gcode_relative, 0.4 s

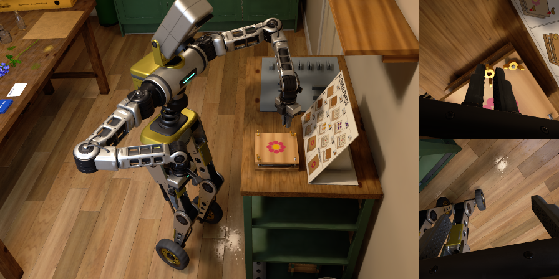R 300 -340 124, 0 0 -100, 0 -100 0, 110. L 447 211 103, 0 0 -100, 92 -39 0, 13. Base. Camera 970 -1070 1253, -44 60 -67, 84 53 -8

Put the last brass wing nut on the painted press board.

T2 G91 G1 X55.5 Y-76.0 Z4.2 A-0.1 B0.3 C32.4 S0.0
